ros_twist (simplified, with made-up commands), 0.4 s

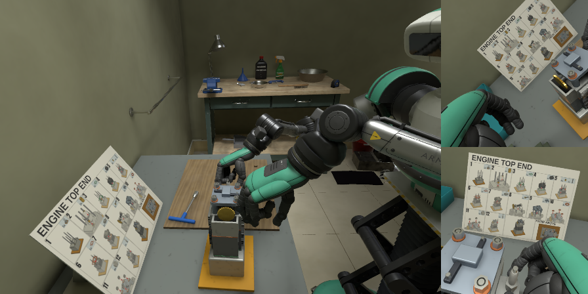R 584 14 201, 7 46 -89, 98 -17 -1, 7, tips 13 33 123, 20 65 125, 6 44 70, -10 40 63, -21 40 56. L 508 248 314, -2 0 -100, -99 17 2, 24, tips 15 -28 124, 24 -66 125, 6 -67 125, -10 -40 66, -21 -39 59. Base. Camera 562 617 646, 6 -89 -44, -100 -5 -4

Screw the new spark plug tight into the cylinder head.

right_twist: {linear: {x: 0.007, y: 0.002, z: 0.006}, angular: {x: 0.02, y: -0.03, z: 1.36}}
right_gripper: {position: 0.006}
right_thumb: {thumb_x: 0.008, thumb_y: 0.002, thumb_z: 0.003}
right_index: {index_x: -0.010, index_y: -0.001, index_z: -0.001}
right_middle: {middle_x: 0.000, middle_y: 0.000, middle_z: 0.010}
right_ring: {ring_x: 0.000, ring_y: 0.000, ring_z: 0.007}
right_little: {little_x: -0.001, little_y: 0.000, little_z: 0.007}
left_twist: {linear: {x: 0.000, y: 0.000, z: 0.000}, angular: {x: 0.00, y: 0.00, z: 0.00}}
left_gripper: {position: 0.024}
left_thumb: {thumb_x: 0.000, thumb_y: 0.000, thumb_z: 0.000}
left_index: {index_x: 0.000, index_y: 0.000, index_z: 0.000}
left_middle: {middle_x: 0.000, middle_y: 0.000, middle_z: 0.000}
left_ring: {ring_x: 0.000, ring_y: 0.000, ring_z: 0.000}
left_little: {little_x: 0.000, little_y: 0.000, little_z: 0.000}
cmd_vel: {linear: {x: 0.000, y: 0.000}, angular: {z: 0.000}}
